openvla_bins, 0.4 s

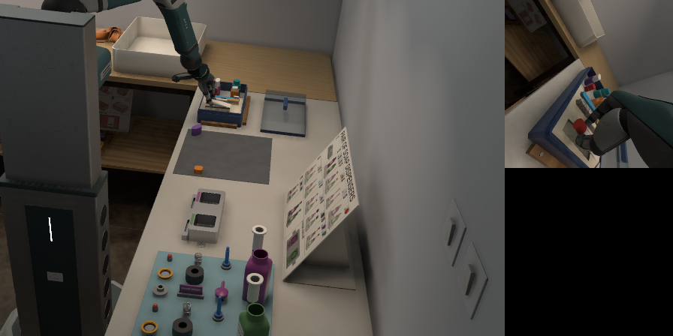R -155 -261 2260, 25 85 46, 20 -51 84, 8, tips 15 30 124, 15 63 125, 7 45 62. Base. Camera 1026, 10 -86 -51

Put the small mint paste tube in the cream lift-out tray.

127 133 130 123 126 127 0 128 128 128 128 128 128 128 128 128 128 128 128
